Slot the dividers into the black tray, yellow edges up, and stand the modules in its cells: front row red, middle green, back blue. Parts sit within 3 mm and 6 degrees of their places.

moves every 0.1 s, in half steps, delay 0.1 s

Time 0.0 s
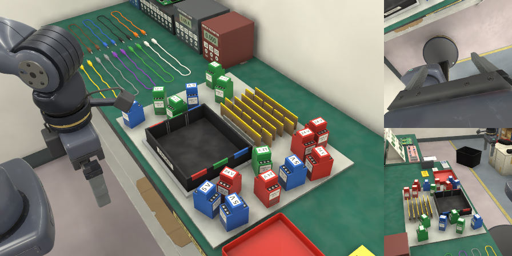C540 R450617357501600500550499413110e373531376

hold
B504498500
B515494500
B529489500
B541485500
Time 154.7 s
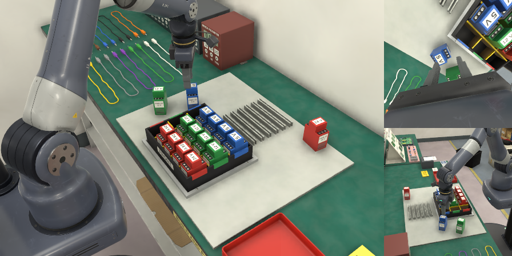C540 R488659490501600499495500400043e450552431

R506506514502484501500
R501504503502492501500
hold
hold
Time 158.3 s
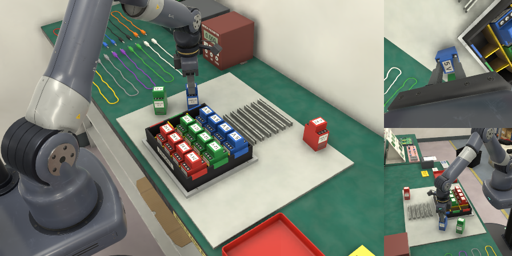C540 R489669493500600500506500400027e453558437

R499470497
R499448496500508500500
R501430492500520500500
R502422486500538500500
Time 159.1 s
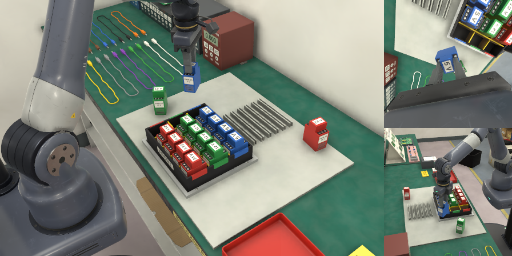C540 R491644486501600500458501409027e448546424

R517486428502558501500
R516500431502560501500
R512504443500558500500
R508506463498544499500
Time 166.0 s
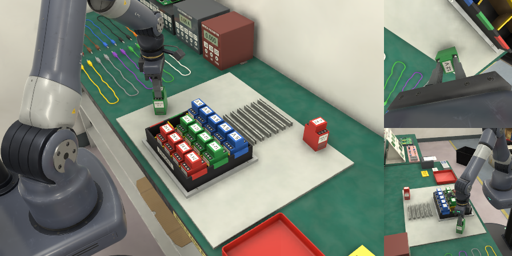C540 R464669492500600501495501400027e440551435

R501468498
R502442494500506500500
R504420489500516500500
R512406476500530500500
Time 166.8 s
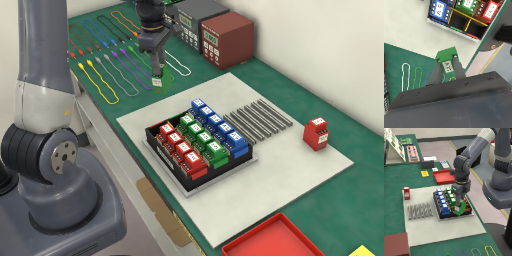C540 R469642481501600501458501409027e436540418

R548496410500560500500
R540510427500556500500
R529516448500550500500
R516516469500538500500
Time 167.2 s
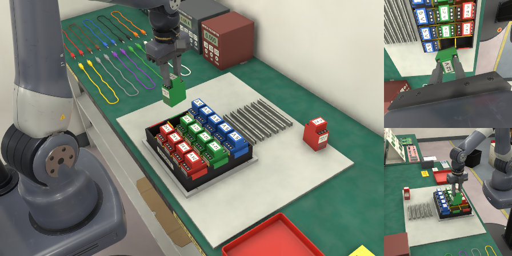C540 R479643463500600501421501439027e437536406

R506514487500522500500
R502508494498510499500
hold
hold
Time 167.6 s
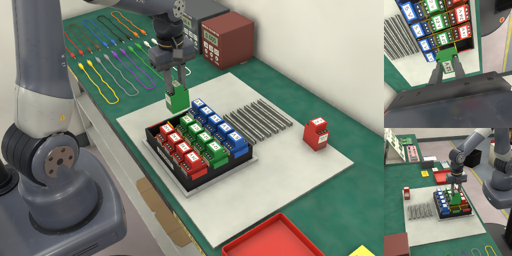C540 R480645461500600501414501448027e438536407

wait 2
R500510500
R500524500498500499500
R501544498
R501560498
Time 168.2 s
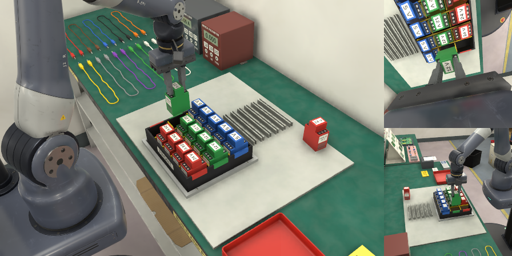C540 R480649461501600500414501448027e440538410

R501566498
R501564498
R501552498
R501538498
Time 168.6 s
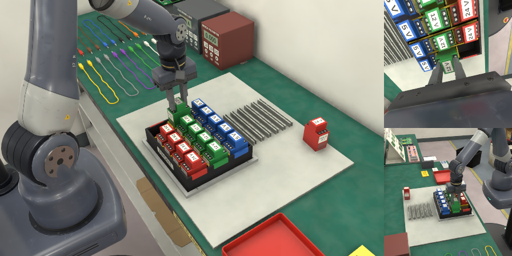C540 R481663461501600500414500448027e446542417

R501524498
R501514498500500500516
hold
R499500497
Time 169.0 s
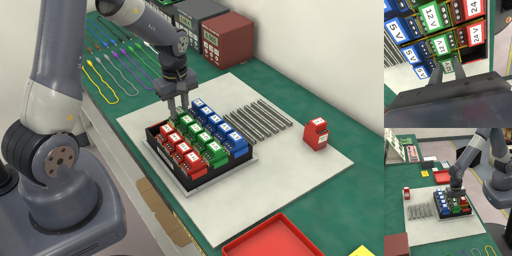C540 R481668461501600500414500448034e448544419

hold
hold
hold
R501484498
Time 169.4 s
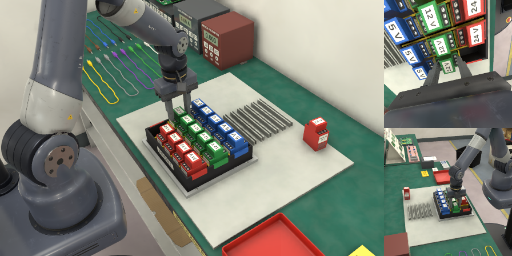C540 R481669461501600500414500448043e448544419

R501470498
R503458499500496500500
R509454497500492500500
R535468490500486500500
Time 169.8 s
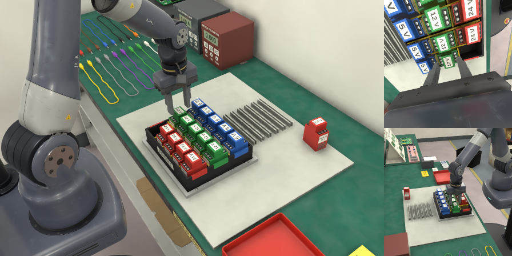C540 R482660461501600500416500446043e445541415

R566486485500478500500
R592496481500470500500
R608498478502462501500
R615500476500454500500
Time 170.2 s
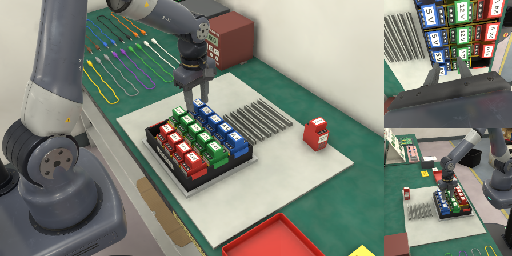C540 R500658457501600500430501428043e453544414

R617500474500446500500
R615498476500442500500
R617498476501440498500
R614500478501440498500
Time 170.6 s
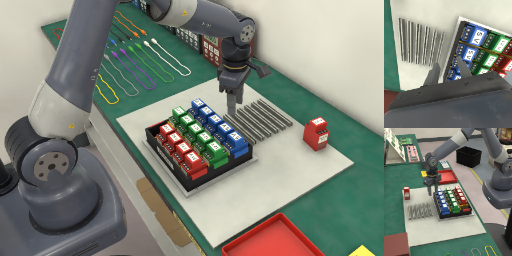C540 R526658452501600500467500406043e468552414

R615500476500440500500
R617498476500440500500
R617498476501442498500
R612498477501450498500
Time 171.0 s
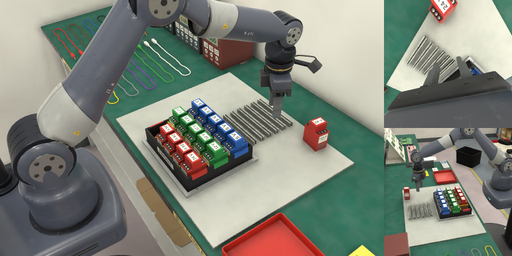C540 R552658447500600500511500401043e483565413

R608500478500458500500
R586502481500466500500
R561504486501474498500
R538506491501482498500
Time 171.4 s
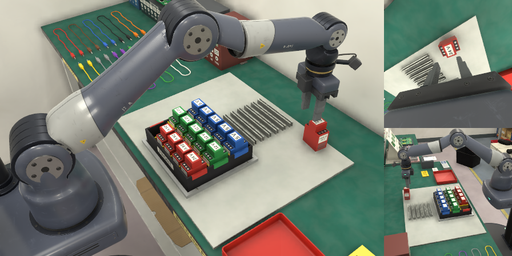C540 R572659442500600500537500407043e495582412

R520508496501490498500
R507504498501496498500
hold
hold
hold
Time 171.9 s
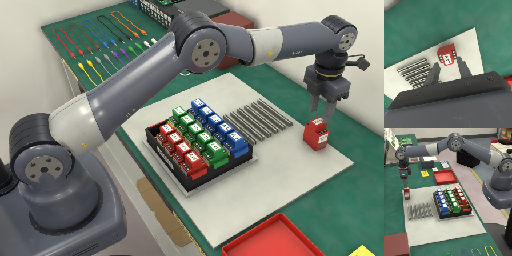C540 R574660442501600500542500409043e496585412

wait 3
R499498502
hold
R498500499
hold
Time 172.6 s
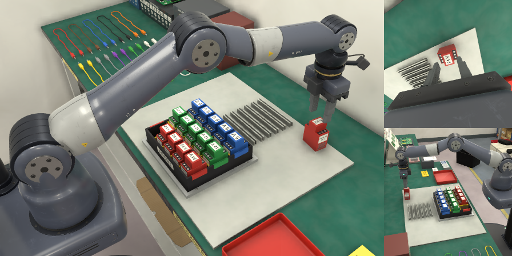C540 R574660442501600500542500409043e497586412

hold
R499506497500498500500
R497518497
R497528497
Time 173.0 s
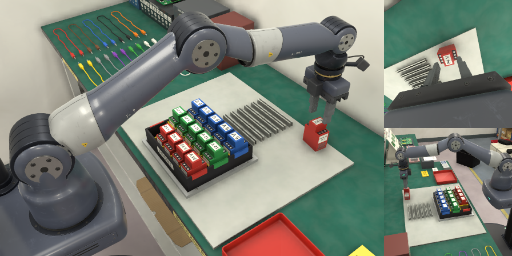C540 R574662442500600500542500409043e497586412

R499534497
R501528498
R498516499
R498506499
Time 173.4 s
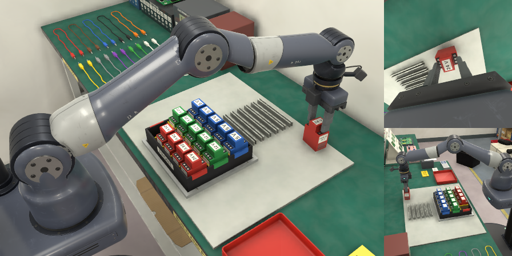C540 R574668442500600500542500409043e498588412

hold
hold
R498498499500500500460
R498498499500500500460
R498498499500500500460
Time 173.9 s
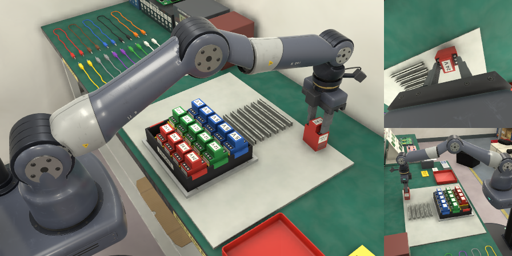C540 R574669442500600500542500409038e498589412

R499498497500500500466
hold
hold
hold
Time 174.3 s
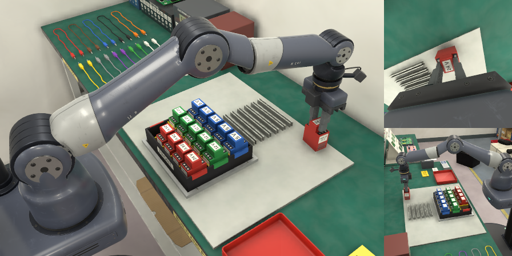C540 R574669442500600500542500409027e498589412

hold
R498484499
R498464499
R498432499500502500500
R496410499500506500500
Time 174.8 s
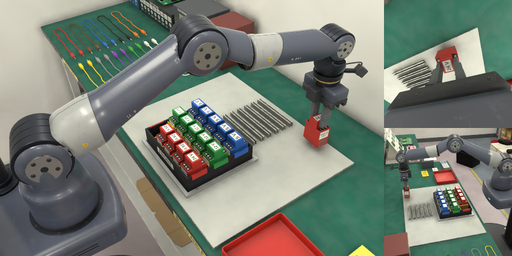C540 R574661442500600500542500409027e497586412

R483404501500512500500
R463414503500518500500
R431442505500524500500
R401468506500528500500
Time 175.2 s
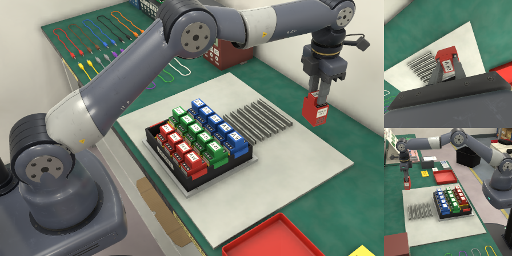C540 R566644443501600500529500404027e489571411

R384486509500536500500
R379494510500542500500
R373498510501548503500
R374498508501554503500
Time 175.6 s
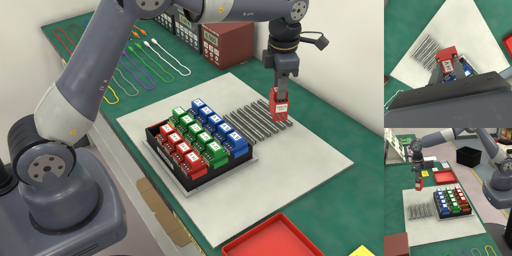C540 R544642445501600500503500400027e475556409

R374500508499558502500
R377500509500556500500
R375498511500556500500
R374496508499556502500
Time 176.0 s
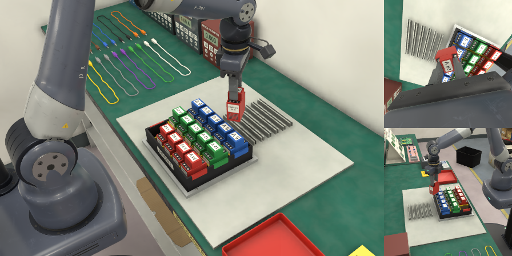C540 R513643448501600501457501410027e453541406

R376498509501554503500
R379500510502548501500
R379500510499542502500
R380498508499536502500
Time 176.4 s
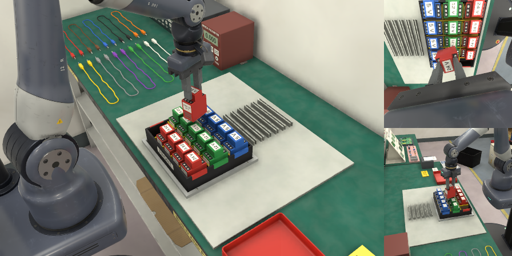C540 R485643451501600501427501432027e437535401

R400500506502528501500
R425504505502522501500
R453508504499516502500
R476508503499510502500
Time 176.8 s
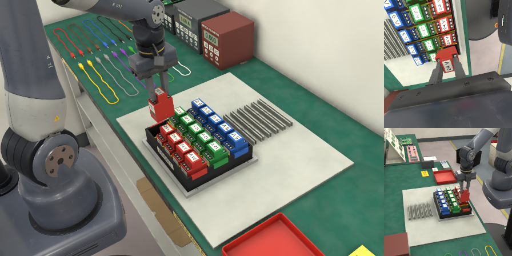C540 R468644452501600501416501446027e430533397

R489506501
hold
hold
hold
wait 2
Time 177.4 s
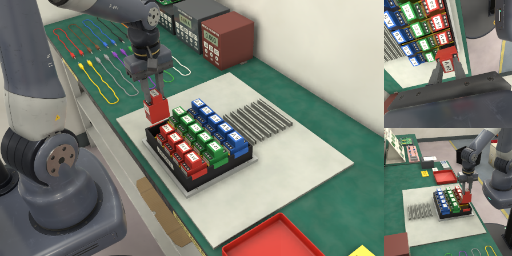C540 R466645452500600501415501448027e429533398

hold
R503498499
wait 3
R501510498
R500524500
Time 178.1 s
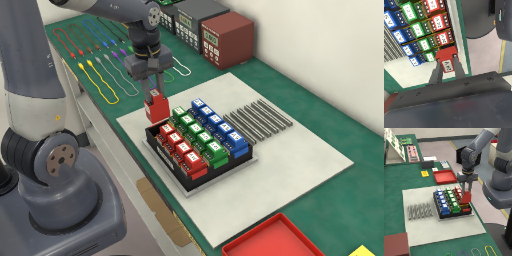C540 R467645453500600501415501448027e430533399

R502544501
R500558500
R501566498
R501564498500500500500
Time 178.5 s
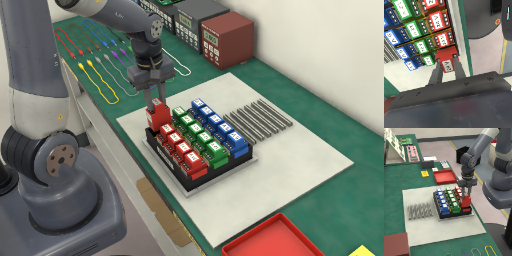C540 R467654453500600501415501448027e434535404

R501552498
R501536498
R499522497
R499514497500500500516
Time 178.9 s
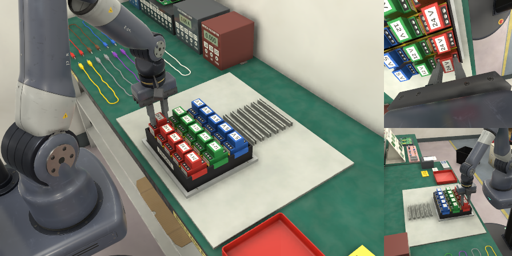C540 R467667453500600501415500448027e440539413

hold
hold
hold
hold
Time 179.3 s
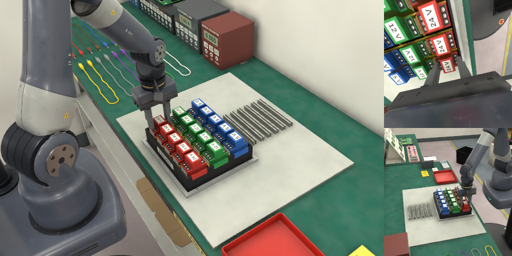C540 R467668453500600500415500448043e440539414

hold
R500488500
R500472500
R499450497
R495430503502500501527
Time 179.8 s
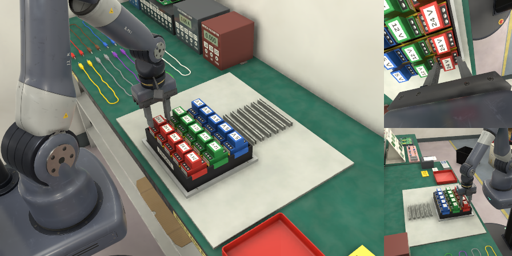C540 R467666453500600500415500448043e439538412

R479418514
R458418526500500500500
R439426539
R432440543
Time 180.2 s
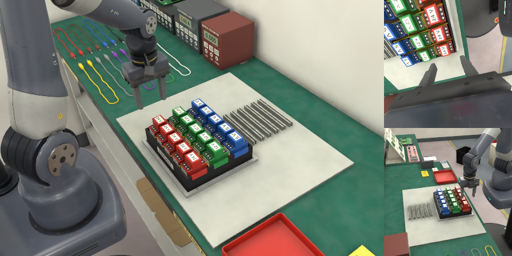C540 R460647457500600501415501448069e428533400

R441456540500500500500
R454468532
R468478521
R480486510
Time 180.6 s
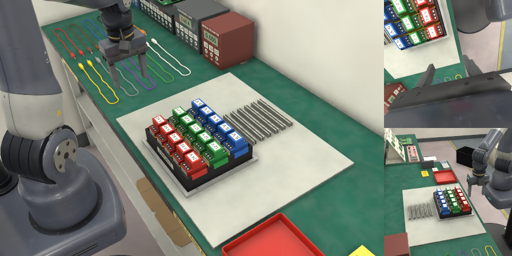C540 R448638466501600501415501448070e424532399

R492494504
hold
hold
hold
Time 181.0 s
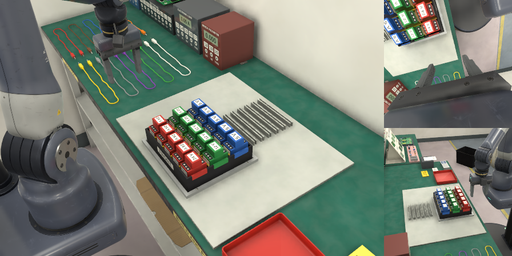C540 R446637467500600501415501448070e424532399

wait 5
R499498497
hold
hold
hold
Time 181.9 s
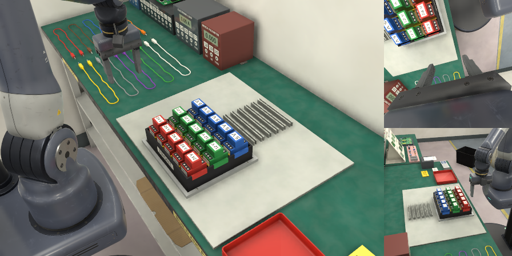C540 R446636467500600501415501448070e424532398

hold
hold
hold
hold
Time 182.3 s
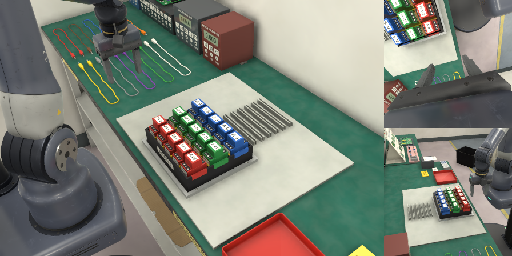C540 R446636467500600501415501448070e424532398

done
